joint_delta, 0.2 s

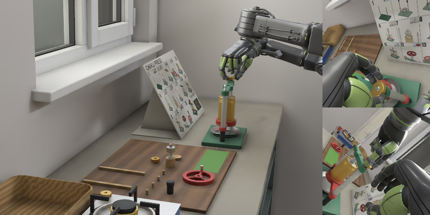R joints 53 31 -32 63 116 -84 -85, 554 -135 207, 11 59 -80, -15 80 58, 30, tips 15 25 124, 21 69 125, 4 70 125, -12 70 122, -28 72 109. L joints 96 -8 -97 64 71 -112 134, 523 -26 219, 1 1 -100, -40 -91 -2, 27, tips 15 -25 124, 24 -67 125, 7 -68 125, -10 -41 61, -21 -40 55. Torso joints 411. Base. Camera -394 1657 588, 57 -78 -25, -80 -60 2

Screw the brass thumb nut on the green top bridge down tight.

R500500500502500501501501t500500500i500501500m500500500r500500500l500500500 L497495502489504489514499t500499500m500500500r500500500l500500501 B500500500
